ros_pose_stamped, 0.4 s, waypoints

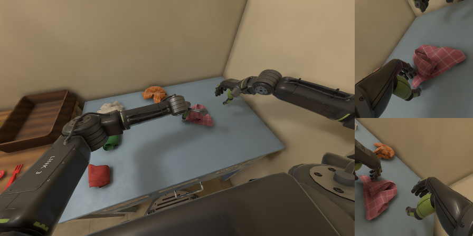R 477 -353 951, 16 4 -99, 97 19 17, 42, tips 15 18 124, 21 75 125, 4 75 125, -13 76 121, -27 78 109. L 486 -171 847, 1 0 -100, -87 50 -1, 36, tips 15 -21 124, 21 -72 125, 4 -72 125, -13 -73 122, -28 -75 109. Base. Head -15 52. Camera 95 -23 1374, 59 -16 -79, -26 -97 0
right_pose: {position: {x: 0.4765, y: -0.3527, z: 0.9510}, orientation: {x: 0.634, y: 0.769, z: 0.067, w: 0.049}}
right_gripper: {position: 0.0421}
right_thumb: {thumb_x: 0.0154, thumb_y: 0.0180, thumb_z: 0.1242}
right_index: {index_x: 0.0210, index_y: 0.0754, index_z: 0.1254}
right_middle: {middle_x: 0.0042, middle_y: 0.0748, middle_z: 0.1255}
right_ring: {ring_x: -0.0126, ring_y: 0.0758, ring_z: 0.1214}
right_little: {little_x: -0.0274, little_y: 0.0777, little_z: 0.1093}
left_pose: {position: {x: 0.4856, y: -0.1706, z: 0.8470}, orientation: {x: -0.501, y: 0.865, z: -0.005, w: 0.004}}
left_gripper: {position: 0.0357}
left_thumb: {thumb_x: 0.0148, thumb_y: -0.0212, thumb_z: 0.1245}
left_index: {index_x: 0.0209, index_y: -0.0721, index_z: 0.1251}
left_middle: {middle_x: 0.0042, middle_y: -0.0716, middle_z: 0.1254}
left_ring: {ring_x: -0.0128, ring_y: -0.0727, ring_z: 0.1217}
left_little: {little_x: -0.0278, little_y: -0.0749, little_z: 0.1090}
base: {forward: 0.0000, left: 0.0000, turn_left: 0.000}
head: {pan: -0.263, tilt: 0.909}

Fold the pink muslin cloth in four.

right_pose: {position: {x: 0.4765, y: -0.3528, z: 0.9509}, orientation: {x: 0.633, y: 0.769, z: 0.067, w: 0.049}}
right_gripper: {position: 0.0429}
right_thumb: {thumb_x: 0.0152, thumb_y: 0.0176, thumb_z: 0.1243}
right_index: {index_x: 0.0210, index_y: 0.0758, index_z: 0.1252}
right_middle: {middle_x: 0.0039, middle_y: 0.0756, middle_z: 0.1252}
right_ring: {ring_x: -0.0125, ring_y: 0.0757, ring_z: 0.1212}
right_little: {little_x: -0.0275, little_y: 0.0775, little_z: 0.1090}
left_pose: {position: {x: 0.4873, y: -0.1718, z: 0.8374}, orientation: {x: -0.501, y: 0.866, z: -0.005, w: 0.005}}
left_gripper: {position: 0.0362}
left_thumb: {thumb_x: 0.0146, thumb_y: -0.0212, thumb_z: 0.1242}
left_index: {index_x: 0.0209, index_y: -0.0722, index_z: 0.1252}
left_middle: {middle_x: 0.0042, middle_y: -0.0715, middle_z: 0.1254}
left_ring: {ring_x: -0.0129, ring_y: -0.0735, ring_z: 0.1217}
left_little: {little_x: -0.0278, little_y: -0.0748, little_z: 0.1090}
base: {forward: 0.0000, left: -0.0001, turn_left: 0.000}
head: {pan: -0.265, tilt: 0.909}
